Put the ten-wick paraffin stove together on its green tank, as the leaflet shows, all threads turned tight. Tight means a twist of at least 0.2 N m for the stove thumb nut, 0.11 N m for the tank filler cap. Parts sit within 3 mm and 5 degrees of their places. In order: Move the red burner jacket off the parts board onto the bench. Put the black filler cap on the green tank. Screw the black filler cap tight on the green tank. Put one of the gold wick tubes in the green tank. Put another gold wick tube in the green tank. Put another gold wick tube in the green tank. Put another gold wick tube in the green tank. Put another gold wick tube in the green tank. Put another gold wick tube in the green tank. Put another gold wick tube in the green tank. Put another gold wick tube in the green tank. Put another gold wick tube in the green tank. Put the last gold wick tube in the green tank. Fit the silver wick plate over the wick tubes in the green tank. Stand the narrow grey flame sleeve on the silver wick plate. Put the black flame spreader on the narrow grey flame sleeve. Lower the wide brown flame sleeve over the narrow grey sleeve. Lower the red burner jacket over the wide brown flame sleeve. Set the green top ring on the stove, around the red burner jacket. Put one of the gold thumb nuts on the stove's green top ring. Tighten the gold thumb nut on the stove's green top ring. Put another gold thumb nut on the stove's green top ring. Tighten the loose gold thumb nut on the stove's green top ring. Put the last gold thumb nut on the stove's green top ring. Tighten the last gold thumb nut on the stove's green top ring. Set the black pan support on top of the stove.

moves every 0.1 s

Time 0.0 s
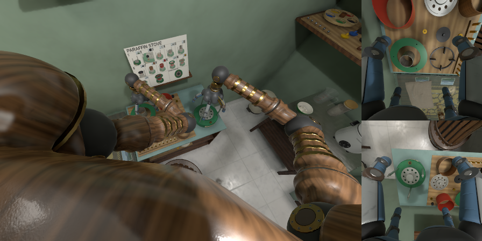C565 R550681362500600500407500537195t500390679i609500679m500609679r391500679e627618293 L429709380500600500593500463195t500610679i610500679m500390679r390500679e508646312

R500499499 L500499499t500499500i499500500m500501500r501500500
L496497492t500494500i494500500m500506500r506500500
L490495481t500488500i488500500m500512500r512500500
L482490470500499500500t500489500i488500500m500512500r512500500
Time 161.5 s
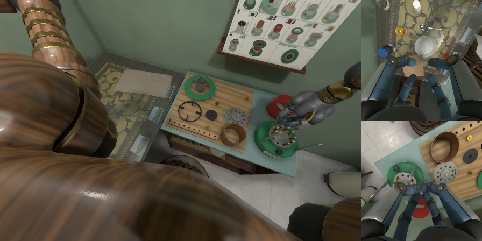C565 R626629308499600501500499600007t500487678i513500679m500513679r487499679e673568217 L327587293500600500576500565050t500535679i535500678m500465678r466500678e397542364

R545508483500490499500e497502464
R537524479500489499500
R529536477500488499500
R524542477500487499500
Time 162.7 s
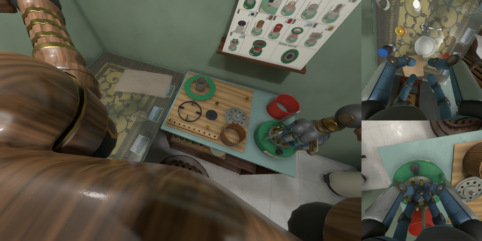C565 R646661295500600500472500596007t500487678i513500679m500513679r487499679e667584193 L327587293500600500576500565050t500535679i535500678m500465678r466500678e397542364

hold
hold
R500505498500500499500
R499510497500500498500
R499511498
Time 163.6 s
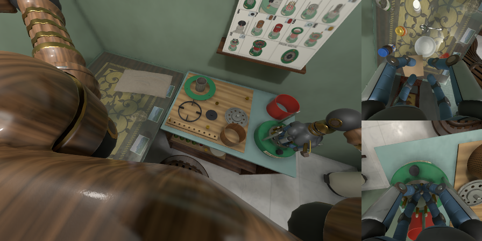C565 R646667294502600500472500596007t500487678i513500679m500513679r487500679e666587192 L327587293500600500576500565050t500535679i535500678m500465678r466500678e397542364

hold
R500499499t500505497i493500496m500492495r508500495
hold
Rm500492496
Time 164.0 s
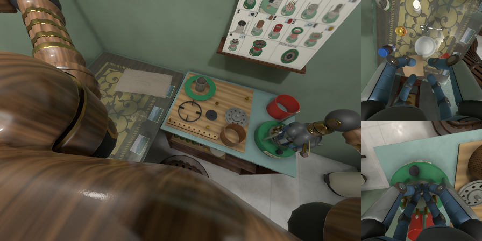C565 R646668294502600500472500596007t500486678i513500679m500514678r486500678e666588192 L327587293500600500576500565050t500535679i535500678m500465678r466500678e397542364

Rr508500496
hold
hold
Rt500502499i496500498m500496498r504500498
Rt500501500i499500500m500500499r500500499
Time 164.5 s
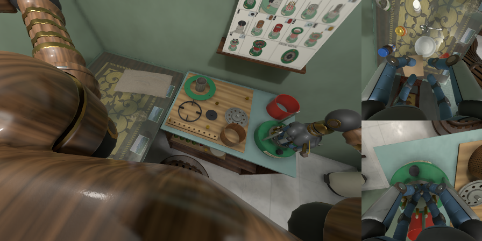C565 R646668294502600500472500596008t500486678i514500679m500514679r486500679e666588192 L327587293500600500576500565050t500535679i535500678m500465678r466500678e397542364

Rt500499500i501500500m500501500r499500500
Rt500498500i502500500m500502500r499500500
Ri502500500m500502500r498500500
Rt500497500i503500500m500503500r497500500
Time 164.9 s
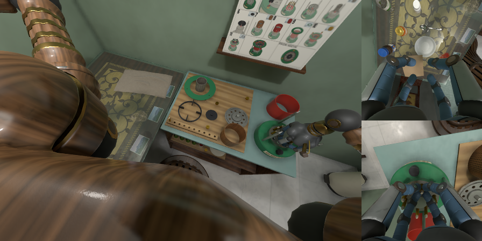C565 R646668294502600500472500596012t500484679i516500679m500516679r484500679e666588192 L327587293500600500576500565050t500535679i535500678m500465678r465500678e397542364

Rt500498500i503500500
Rt500498500m500502500
Ri502500500
hold
R500492499r499500500
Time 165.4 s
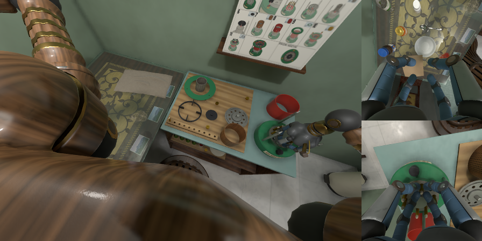C565 R646668294502600500472500596017t500482679i519500679m500518679r482500679e666588192 L327587293500600500576500565050t500535679i535500678m500465678r466500678e397542364

R499478498
R495464495e504478499
R488455490
R482450488t500499500
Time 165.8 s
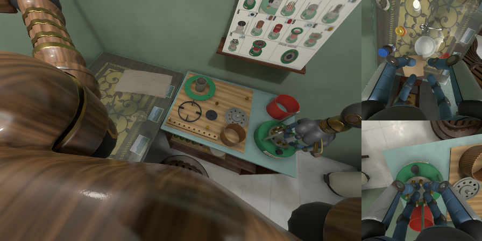C565 R643651291502600501472500596017t500482679i519500679m500518679r481500679e667580191 L327587293500600500576500565050t500535679i535500678m500465678r466500678e397542364

R478450488
R471458493e505477507
R460471500499499501500e508482522
R451486508e510494538
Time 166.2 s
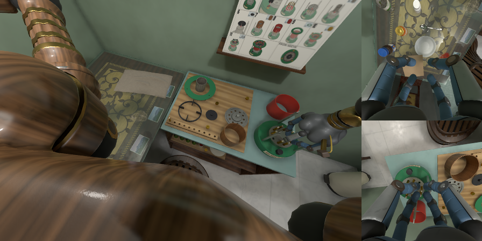C565 R631636290503600501472500596018t500481679i519500679m500518679r481500679e670570194 L327587293500600500576500565050t500535679i535500678m500465678r466500678e397542365

R449501514e510503548
R448511517e508509555
R448514518e505512560
R449513518
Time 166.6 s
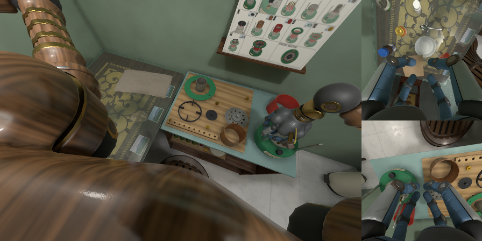C565 R608639297503600500472501596018t500481679i519500679m500518679r481500679e673573217 L327587293500600500576500565050t500535679i535500678m500465678r466500678e397542364

R449513517
R449513516
R449514516
R449514516e482517564
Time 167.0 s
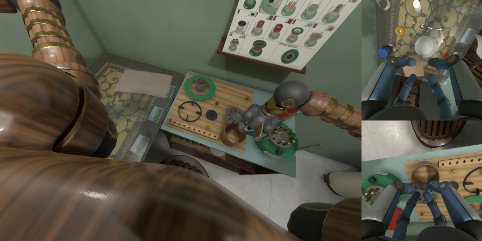C565 R586645305503600499472501596018t500481679i519500679m500518679r481500679e670580246 L327587293500600500576500565050t500535679i535500678m500465678r466500678e397542364

R449513516e479515562
R449513515e474516560
R449513515501500502500e469517556
R448513513e466516553
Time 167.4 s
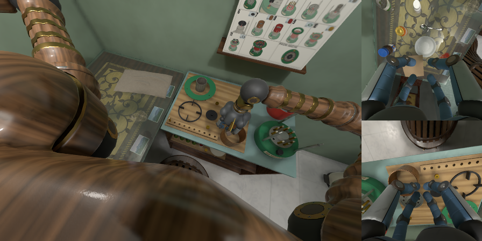C565 R560652313502600499472501596018t500481679i519500679m500518679r481500679e658586274 L327587292500600500576500565050t500535679i535500678m500465678r466500678e397542364

R449512513
R449512514501499501500
R449512514
R449513514e456513540
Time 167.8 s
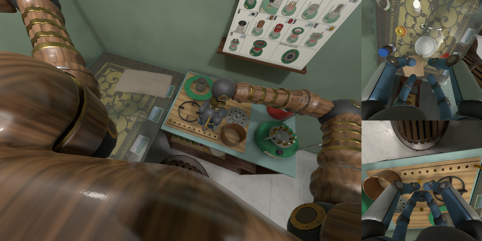C565 R537657320502600499471501596018t500481679i519500679m500518679r481500679e640593296 L328587292500600500576500565050t500535679i535500678m500465678r465500678e397541364

R449513514e455511537
R449512514e454511533
R449512514e453511529
R449513515e453509526
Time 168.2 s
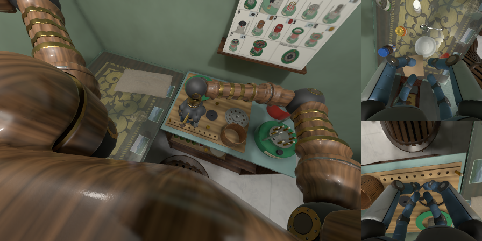C565 R514664326502600499471501596018t500481679i519500679m500518679r481500679e619598311 L328587292500600500576500565050t500535679i535500678m500465678r466500678e398541364

R450515515e453509522
R451516517501500502500e454509518
R452517518e454508516
R456520517e456509512
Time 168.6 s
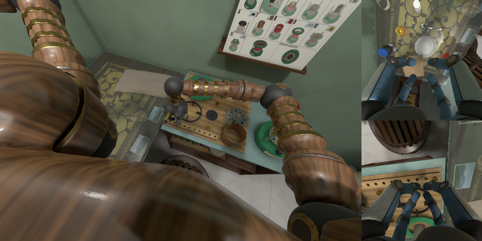C565 R495670333501600499471501596018t500481679i519500679m500519679r481500679e597601321 L328587292500600500576500565050t500535679i535500678m500465678r466500678e398541364

R461521516e461509508
R473522512e472508504
R488522505
R500516501
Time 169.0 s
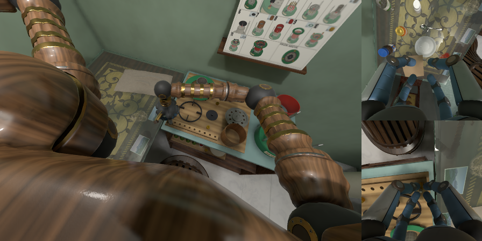C565 R483680338501600499471501596018t500481679i519500679m500519679r481500679e585605323 L328587292500600500576500565050t500535679i535500678m500465678r465500678e398541363

R503507500501499501500
hold
hold
hold
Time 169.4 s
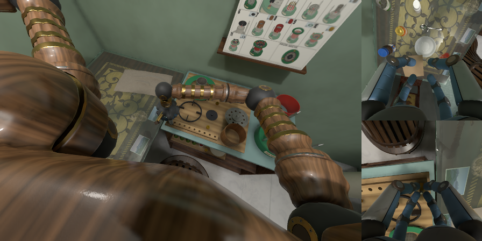C565 R483682338500600500470500595018t500481679i519500679m500519679r481500679e585606322 L328587292500600500576500565050t500535679i535500678m500465678r466500678e398541364

hold
hold
Rt500502500i497500500m500497500r503500500
Rt500504500i494500500m500495500r505500500
Rt500504500m500495500
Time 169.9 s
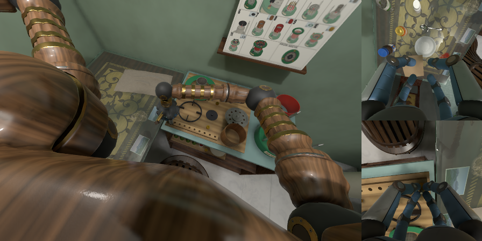C565 R483682338500600500470500595014t500483679i517500679m500517679r483500679e585606322 L328587292500600500576500565050t500535679i535500678m500465678r465500678e398541363

Rt500505500i494500499m500495500r505500500
Rt500505500i494500499m500494500r506500500
Rt500501499i496500498m500497498r503500498
Rt500503497i492500495m500492495r508500495
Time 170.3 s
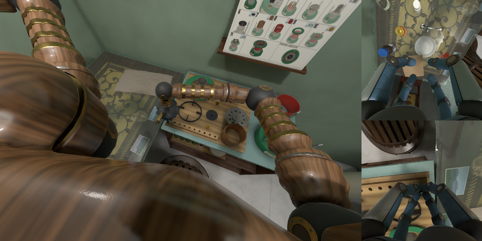C565 R483682338500600500470500595009t500485679i514500680m500514680r485499680e585606322 L328587292500600500576500565050t500535679i535500678m500465678r465500678e398541364

Rt500507495i488500492m500488492r512500492
R501497499i487500492r513501492
R503487498i488500493r512501493
R508477497
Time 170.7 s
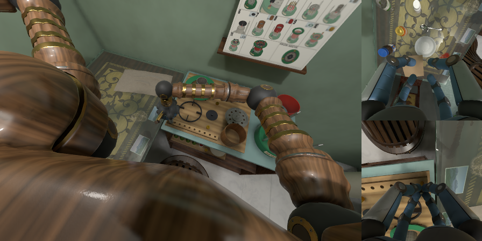C565 R483680338500600500470500595007t500486678i513500679m500512679r486499679e586605322 L328587292500600500576500565050t500535679i535500678m500465678r465500678e398541363

R526478494e523490498
R544485492e541492491
R551488490e548496485
R552488490e547495483
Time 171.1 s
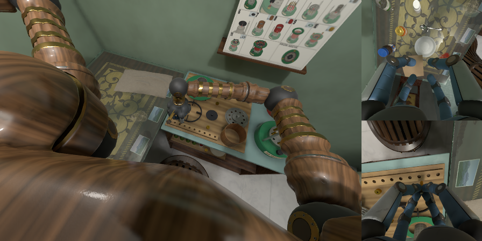C565 R502672335500600501470499595007t500486678i513500679m500512679r486499679e602602318 L328587292500600500576500565050t500535679i535500678m500465678r465500678e398541363

R552488490499499500500e546492481
R551488490499498499500e546490479
R551488490499496499500e544489477
R551488490499495499500e545488474
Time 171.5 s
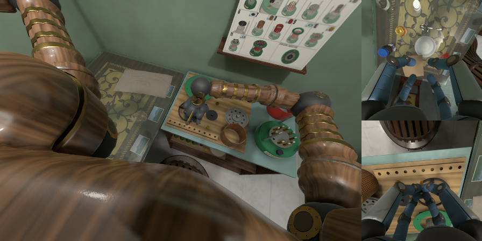C565 R524667331500600500466499594007t500486678i513500679m500512679r486499679e623598308 L328587292500600500576500565050t500535679i535500678m500465678r466500678e397541363

R552487489500494499500e543485472
R552487489500492499500e543483469
R551487490499491500500e541483466
R551487490499491500500e538482464
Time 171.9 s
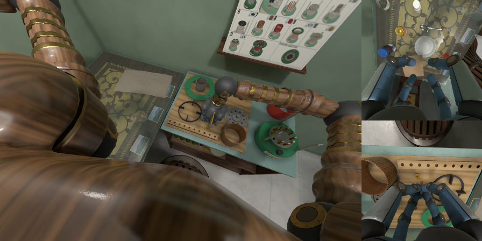C565 R543662327499600501457499590007t500486678i513500679m500512679r486499679e643591294 L328587292500600500576500565050t500535679i535500678m500465678r465500678e397541364

R551486489499491499500e536482462
R551486490499492499500e534481460
R551486490499492499500e531481458
R551487490500491499500e530479455
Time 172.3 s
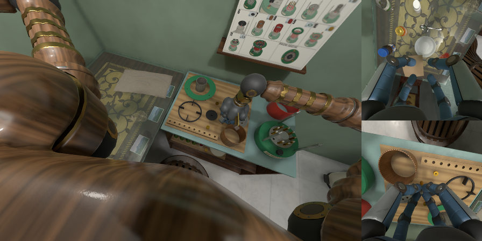C565 R568655322500600500444500583007t500486678i513500679m500512679r486499679e658583275 L328587292500600500576500565050t500535679i535500678m500465678r466500678e397542364

R551487489500491500500
R551486489500491500500t500507496i489499494
R551486489499491499500
R550486490499491499500
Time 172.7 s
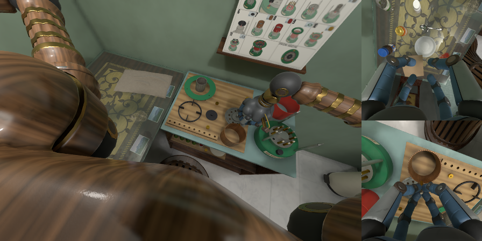C565 R591649318500600500432500574007t500486678i513500679m500512679r486499679e669575252 L327587292500600500576500565050t500535679i535500678m500465678r466500678e397541364

R550485491500492499500e513480455
R550484490500492500500e510479455
R550483490500491500500
R550483491500491499500
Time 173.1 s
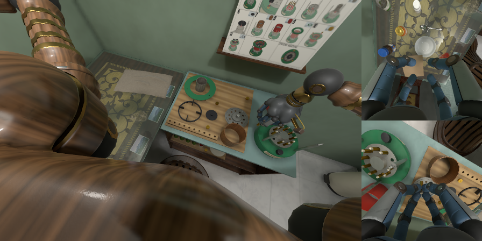C565 R610643315499600500424499565007t500486678i513500679m500512679r486499679e673567231 L327587292500600500576500565050t500535679i534500678m500465678r465500678e397542364

R550482491500491499500
R549483491500491499500e501487466
R548490487500491500500e499489467
R545500483500491500500
